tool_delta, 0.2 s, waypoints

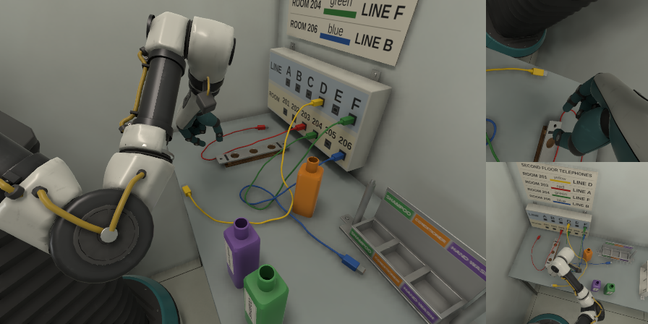R -84 297 486, 34 89 31, -94 34 8, 16, tips 15 25 124, 16 69 125, 6 44 74, -10 40 66, -21 39 60. Base. Camera 442, -1 60 80, 100 2 0

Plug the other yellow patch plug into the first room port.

R507505499493492484499t500500500i500501500m500499499r500500499l499500500 B500500500
